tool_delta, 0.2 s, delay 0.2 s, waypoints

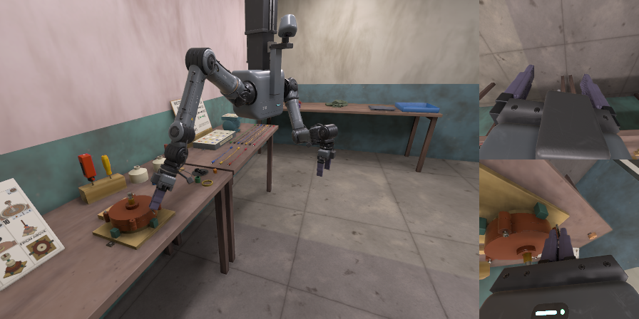R -327 457 690, -39 81 -45, 52 -21 -83, 8. L 428 507 1057, 0 100 0, -64 0 -77, 94. Base. Camera 1374, -1 38 93, 100 3 0

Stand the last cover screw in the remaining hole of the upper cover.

R445502518508475480492 L500500500500500501500 B500500500
